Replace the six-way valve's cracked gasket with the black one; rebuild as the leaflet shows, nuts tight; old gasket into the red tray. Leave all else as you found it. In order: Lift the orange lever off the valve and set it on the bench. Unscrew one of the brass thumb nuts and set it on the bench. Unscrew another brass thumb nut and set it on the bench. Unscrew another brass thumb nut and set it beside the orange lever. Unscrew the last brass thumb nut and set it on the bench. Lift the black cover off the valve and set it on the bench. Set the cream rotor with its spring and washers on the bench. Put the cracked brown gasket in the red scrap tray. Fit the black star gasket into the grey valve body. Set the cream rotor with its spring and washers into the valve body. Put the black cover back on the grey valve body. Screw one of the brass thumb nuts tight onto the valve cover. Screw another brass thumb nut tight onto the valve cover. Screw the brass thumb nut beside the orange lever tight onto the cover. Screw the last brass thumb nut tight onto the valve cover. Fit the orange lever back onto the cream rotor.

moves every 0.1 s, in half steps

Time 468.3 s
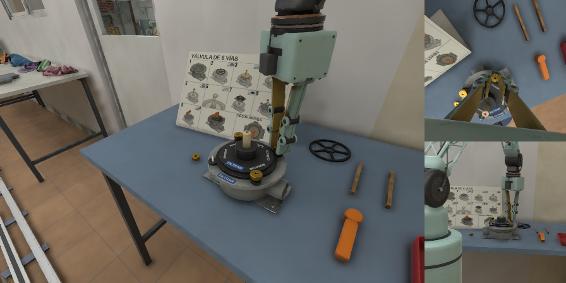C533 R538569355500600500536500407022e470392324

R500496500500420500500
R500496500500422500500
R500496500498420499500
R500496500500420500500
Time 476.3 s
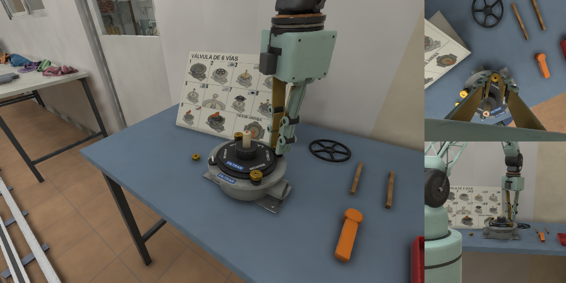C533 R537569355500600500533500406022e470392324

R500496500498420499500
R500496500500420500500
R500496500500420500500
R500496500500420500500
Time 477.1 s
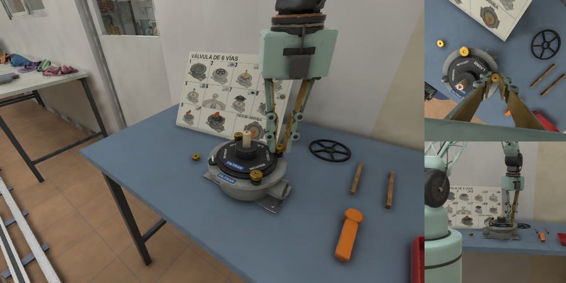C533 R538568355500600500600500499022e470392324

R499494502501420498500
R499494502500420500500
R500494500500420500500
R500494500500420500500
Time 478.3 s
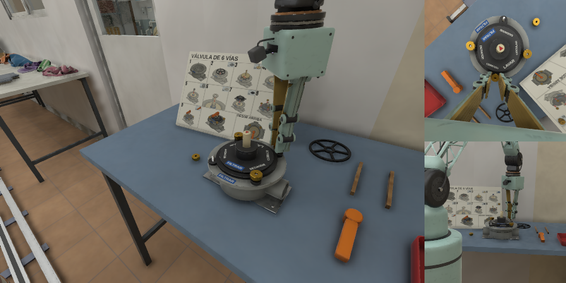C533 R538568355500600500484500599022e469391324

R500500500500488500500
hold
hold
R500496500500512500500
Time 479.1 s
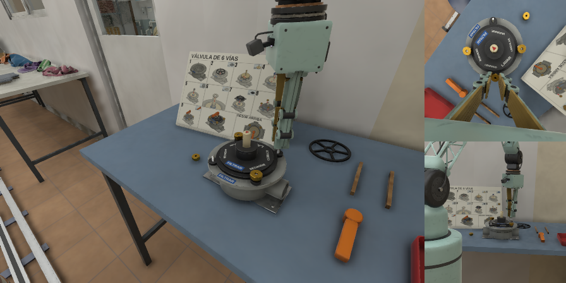C533 R538564355500600500513500599022e468390323

R504474502500576500500
R508482502500578500500
R513492500502578501500
R521502502502578501500
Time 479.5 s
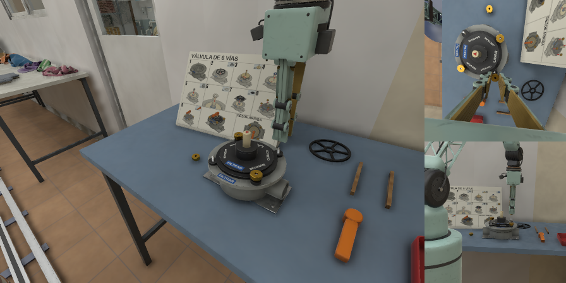C533 R539560355500600500566500575022e466388322

R526512502500578500500
R531524505500578500500
R534530504500578500500
R538536504501578498500
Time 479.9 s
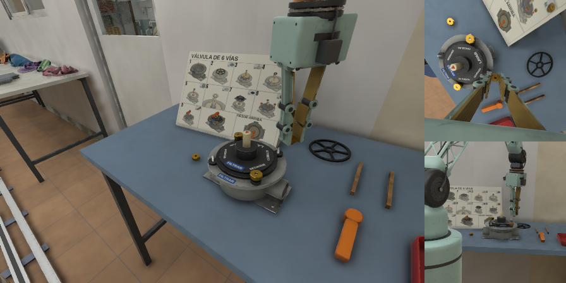C533 R546564356499600500597501525022e472394323

R540542505499578497500
R538544504499578497500
R538546504499580497500
R534544504502578496500
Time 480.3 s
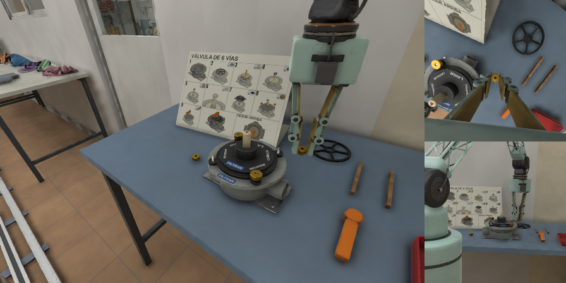C533 R554574357499600499594501465022e481403326

R531544505502578496500
R526542502499578497500
R521540502499578497500
R514532503499574497500
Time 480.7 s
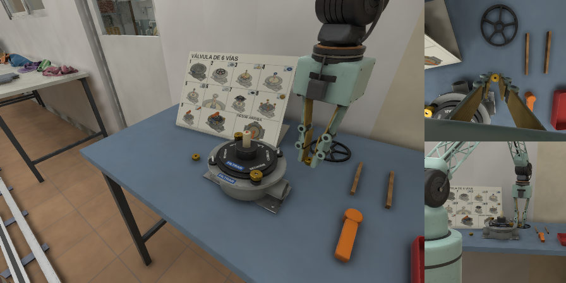C533 R560583358499600499558500418022e487412327

R508526502501568498500
R504518502501552498500
R502510501501532498500
R500502500501514498500
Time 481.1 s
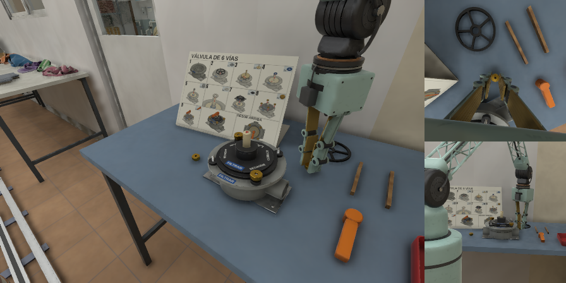C533 R561588358500600500521500402022e489415328

hold
R500500500500500500500
R500500500
R500502500
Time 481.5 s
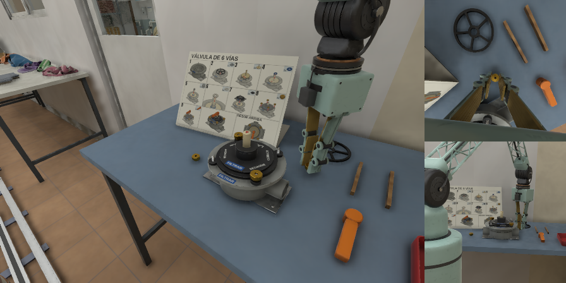C533 R561588358500600500520500402022e489415328

R500506500
R500514500
R500518500
R500518500500502500517
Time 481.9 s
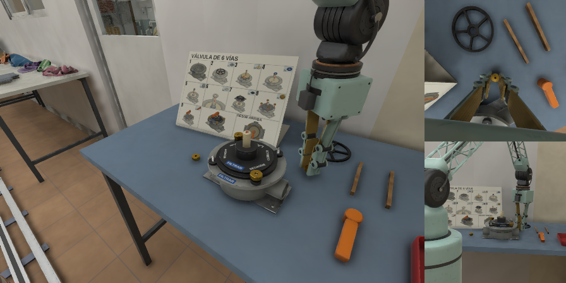C533 R561590358500600500520500402022e490416328

R500512500
hold
hold
hold
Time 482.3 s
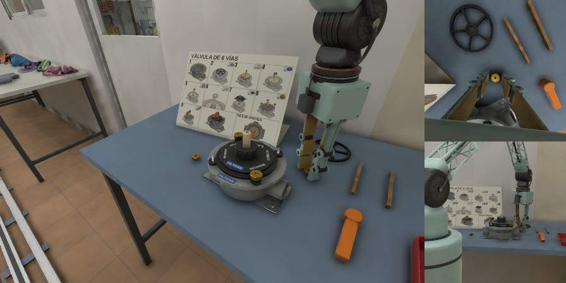C533 R561592358500600500519500402039e491417329

hold
R500490500500510500500
R500476500500524500500
R500454500500542500500
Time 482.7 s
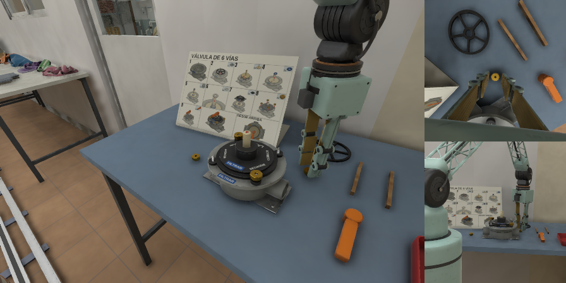C533 R561588358500600500506500400039e490416328

R498440499500560500500
R496432498500572500500
R493434496500576500500
R476442485499576502500
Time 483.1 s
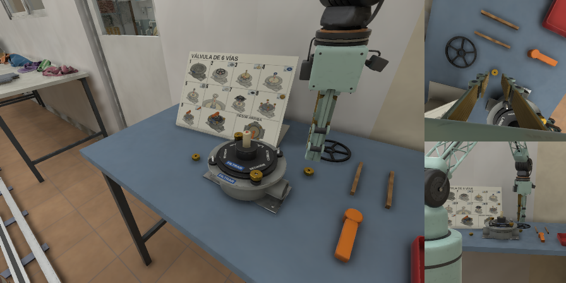C533 R560574357501600500453500412039e484406326

R456446473501576503500
R439454462501576503500
R428462456499576502500
R425470454499576502500
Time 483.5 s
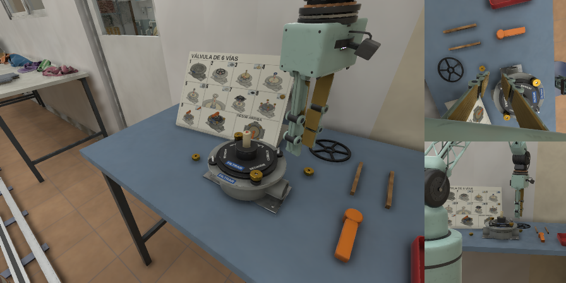C533 R546565349501600501412502452039e473394320

R422472451498576504500
R422476451500576504500
R421478452500576504500
R425486454498576504500
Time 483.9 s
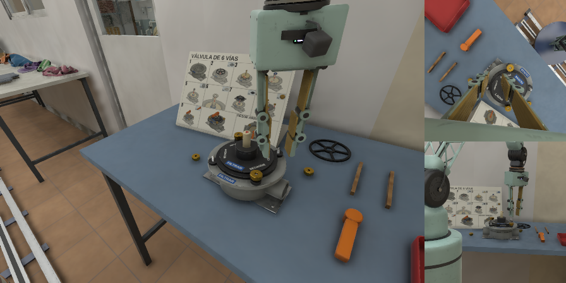C533 R529559338502600501400502509039e462382313

R432498458498576504500
R449514467499576506500
R468528479499576506500
R487538491498574504500
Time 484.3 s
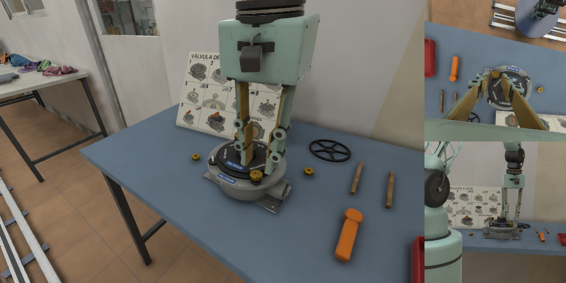C533 R520563332501600501422500562039e459378310

R495538497498566504500
R500530500499548502500
R502524501500530500500
R500512500500514500500
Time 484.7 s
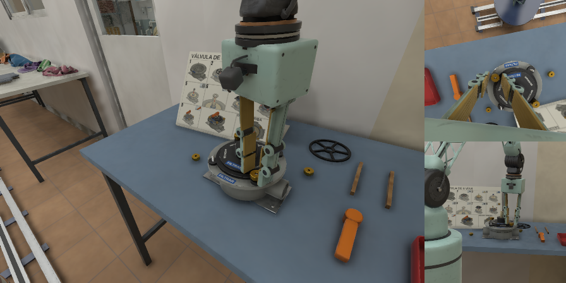C533 R519569332500600500446500584039e463382311

hold
hold
hold
R500500500500500500473
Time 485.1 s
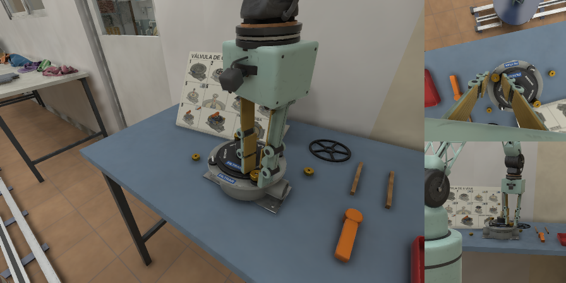C533 R520569332500600500446500584039e464383311

hold
hold
hold
hold
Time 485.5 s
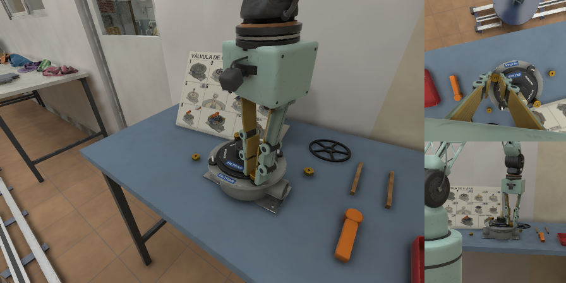C533 R519569332500600500446500584022e464383311

hold
R500500500500496500500
R500500500500486500500
R500500500500470500500
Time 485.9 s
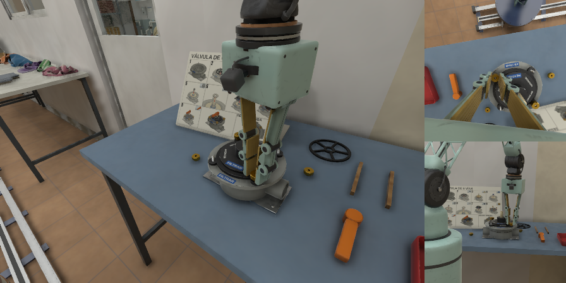C533 R519569332500600500441500580022e464383311

R500500500500446500500
R500500500500428500500
R500500500500420500500
R500500500500418500500
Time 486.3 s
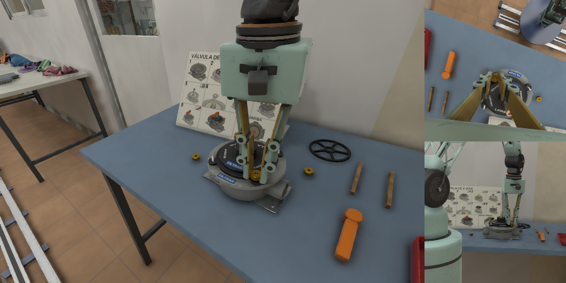C533 R519569332500600500407500537022e464383311

R500498500500418500500
R500498500500420500500
R500498500500420500500
R500498500500418500500
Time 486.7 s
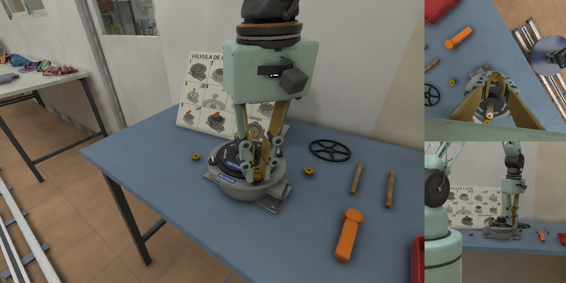C533 R520569332500600500403500477022e464383312

R500498500500418500500
R500498500500418500500
R500498500500418500500
R500498500500420500500
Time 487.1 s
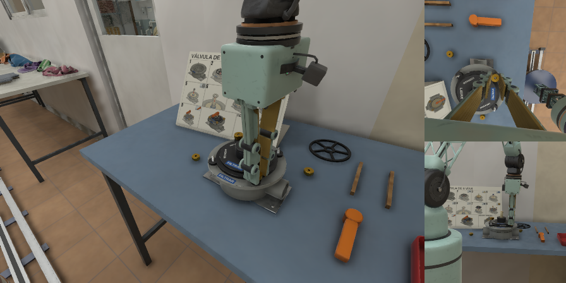C533 R520569332499600500435500424022e464383312

R500498500500420500500
R500498500500418500500
R500498500500418500500
R500498500500418500500
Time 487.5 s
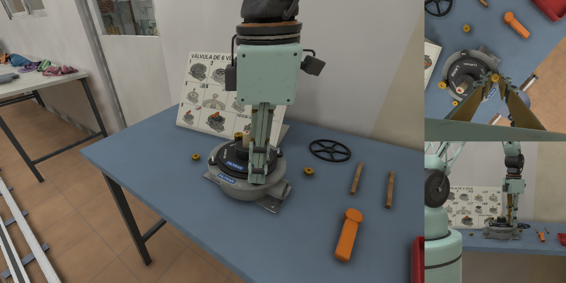C533 R519569332500600500492500400022e464383312

R500498500500418500500
R500496500500420500500
R500496500500420500500
R500496500500418500500
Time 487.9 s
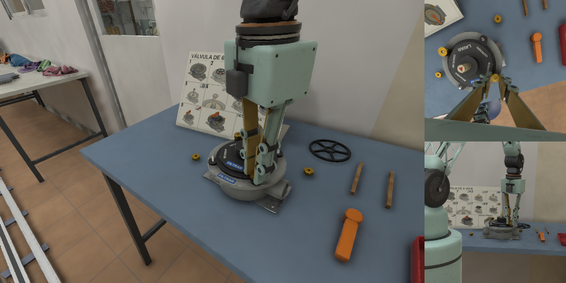C533 R519569332500600500552500414022e464383312

R500496500500418500500
R500496500500418500500
R500496500500420500500
R500496500500420500500
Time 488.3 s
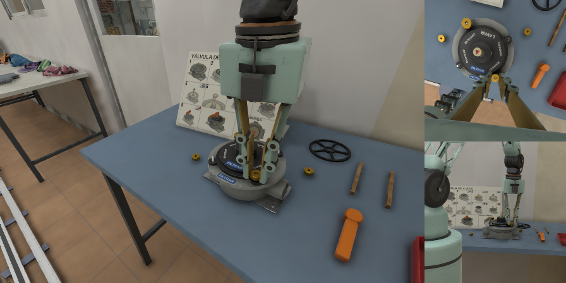C533 R519569332500600500592500461022e463382312

R500496500500418500500
R500496500500418500500
R500496500500418500500
R500496500500420500500
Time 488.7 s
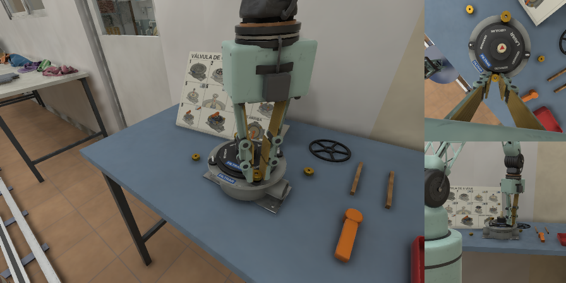C533 R519569332500600500597500522022e463382312

R500496500500420500500
R500496500500420500500
R500494500500420500500
R500494500500422500500
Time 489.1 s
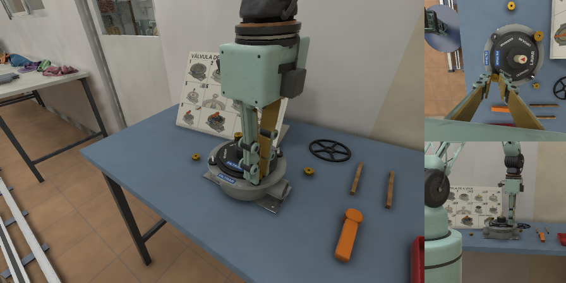C533 R519569332500600500567500574022e463382312

R500494500500422500500
R500494500500422500500
R500494500500420500500
R500494500500424500500
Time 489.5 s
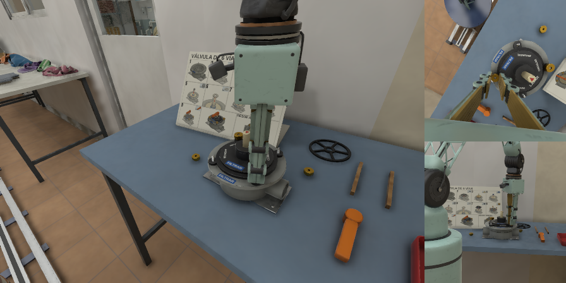C533 R519569332500600500513500599022e463382312

R500494500500440500500
R500494500500460500500
R500494500500480500500
hold
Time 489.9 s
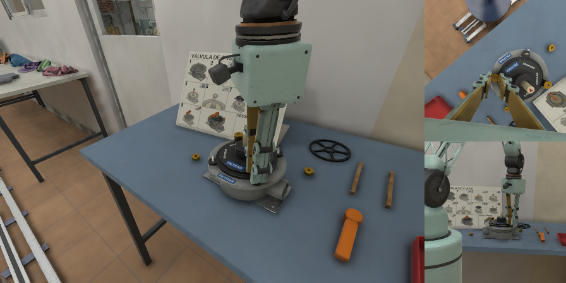C533 R519569332500600500487500599022e463382312

hold
R500494500500500500513
hold
hold
hold
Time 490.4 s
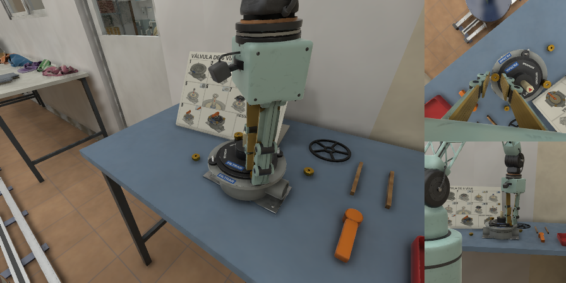C533 R520568332500600500487500599035e463382311

hold
hold
R498500499500502500500
R500500500500514500500
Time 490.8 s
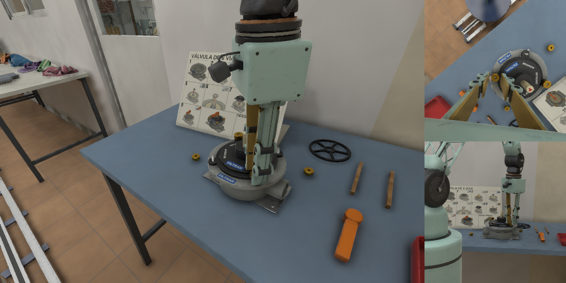C533 R519568332500600500489500599035e463382311

R500500500500530500500
R500502500500552500500
R500502500500570500500
R500500500500578500500
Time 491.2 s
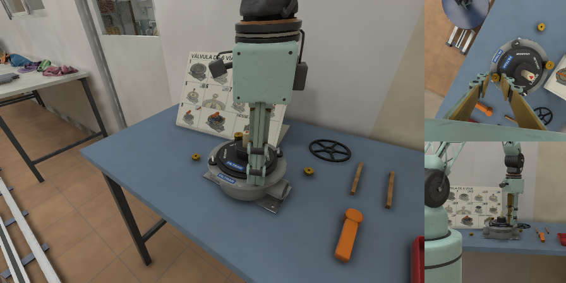C533 R520569332500600500532500595035e463382311

R500500500500580500500
R500500500500580500500
R500500500500580500500
R500500500500578500500
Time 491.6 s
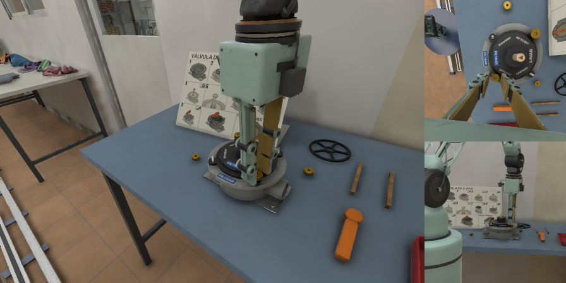C533 R519568332500600500581500559035e463382311

R500500500500578500500
R500500500500580500500
R500500500500580500500
R500500500500578500500
